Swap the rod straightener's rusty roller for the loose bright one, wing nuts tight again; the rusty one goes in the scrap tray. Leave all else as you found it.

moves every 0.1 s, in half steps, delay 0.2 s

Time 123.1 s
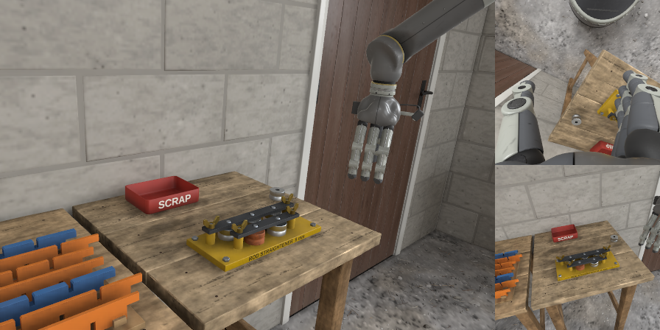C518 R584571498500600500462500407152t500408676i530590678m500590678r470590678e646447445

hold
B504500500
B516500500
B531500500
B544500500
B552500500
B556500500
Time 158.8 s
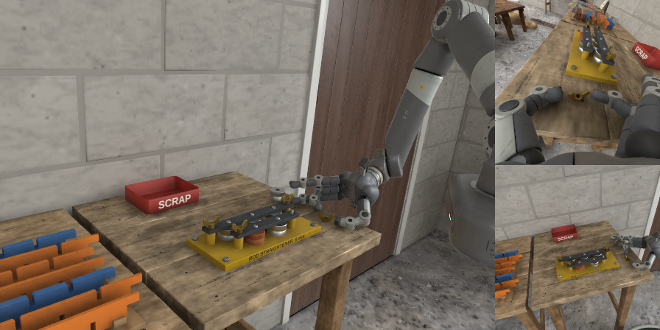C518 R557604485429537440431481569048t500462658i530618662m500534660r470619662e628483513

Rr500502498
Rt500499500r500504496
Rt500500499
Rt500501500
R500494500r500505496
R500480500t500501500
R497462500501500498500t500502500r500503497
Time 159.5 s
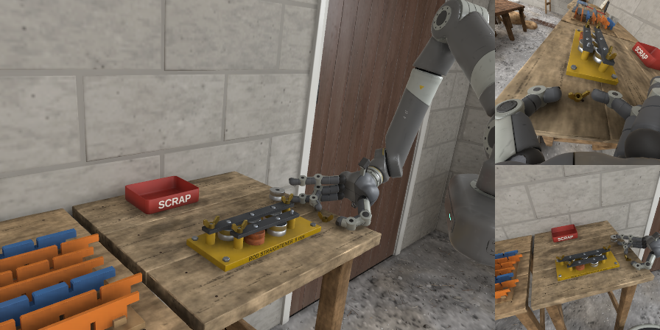C518 R558603485429537440431481569049t500461658i530624657m500534660r470622659e628483513

R492448501505502493500t500502500
R480446503513502485500t500498507m500509513e488420433
R469450505521504473500t500491516m500512517e486408412
R464456506527506465500t500489516m500509514r500499501e484406398
R457464499528508464500t500492511m500504506e481416391
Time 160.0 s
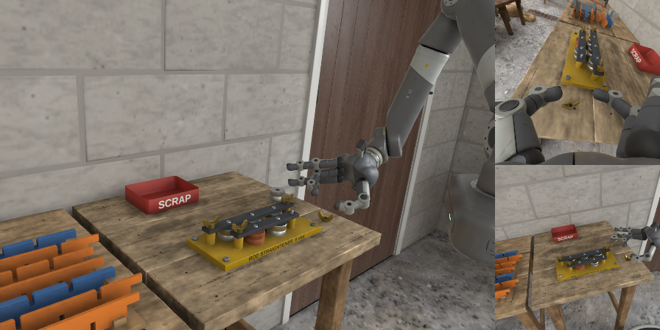C518 R554591486433551445430483569060t500459665i530624657m500543672r470625656e626465497

R454470489529512462500e469428385
R453474484529512462500
R456476479525512468500
R463482476518512474500
R468486475516512474500
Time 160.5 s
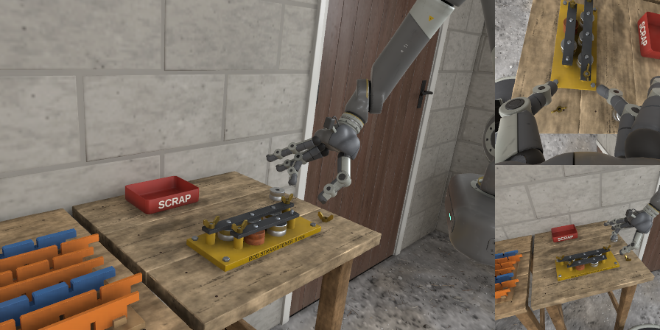C518 R542584484453582469432489572073t500451676i530624657m500547678r470624657e617446467

R467486474514512476500
R465486473516512477500
R465488470514512476500
R463488466512514476500
R463490462511516478500
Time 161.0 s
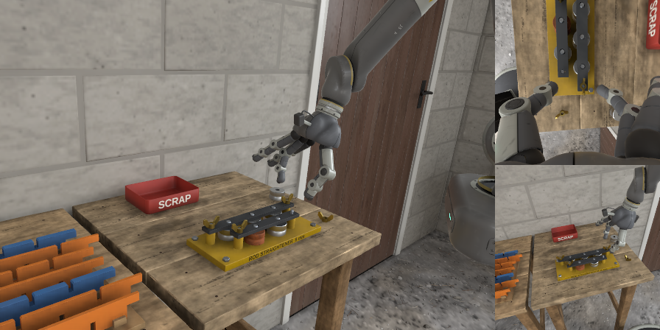C518 R533580477471595486438493578072t500451676i530624657m500547678r470624657e611443452

R462488461511516478500
R456488452511520478500
R444490436508528479500
R439494423505532482500
R439496416504534488500
